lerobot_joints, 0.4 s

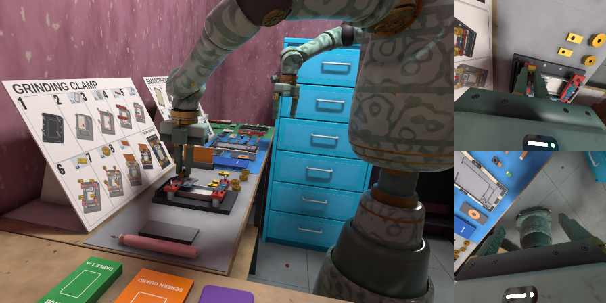R joints 99 14 -115 93 -109 78 -125, 446 -44 149, 0 0 -100, 0 -100 0, 110. L joints 68 80 -97 93 -115 67 -60, 359 511 56, -1 0 -100, -84 -55 1, 13. Torso joints 388. Base. Camera -208 950 310, 67 -70 -27, -71 -70 7
{"right_j1.pos": 98.7, "right_j2.pos": 14.4, "right_j3.pos": -115.2, "right_j4.pos": 93.0, "right_j5.pos": -109.0, "right_j6.pos": 77.5, "right_j7.pos": -124.7, "right_grip.pos": 100, "left_j1.pos": 68.1, "left_j2.pos": 80.0, "left_j3.pos": -97.4, "left_j4.pos": 92.5, "left_j5.pos": -115.2, "left_j6.pos": 66.9, "left_j7.pos": -60.2, "left_grip.pos": 12, "t1.pos": 388.2, "forward.pos": 0.0, "left.pos": 0.0, "turn_left.pos": 0.0}

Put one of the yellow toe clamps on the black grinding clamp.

{"right_j1.pos": 98.5, "right_j2.pos": 14.3, "right_j3.pos": -115.3, "right_j4.pos": 92.8, "right_j5.pos": -109.1, "right_j6.pos": 77.4, "right_j7.pos": -124.8, "right_grip.pos": 100, "left_j1.pos": 70.9, "left_j2.pos": 79.8, "left_j3.pos": -101.0, "left_j4.pos": 92.0, "left_j5.pos": -113.9, "left_j6.pos": 65.5, "left_j7.pos": -60.3, "left_grip.pos": 26, "t1.pos": 389.6, "forward.pos": 0.0, "left.pos": 0.0, "turn_left.pos": 0.0}
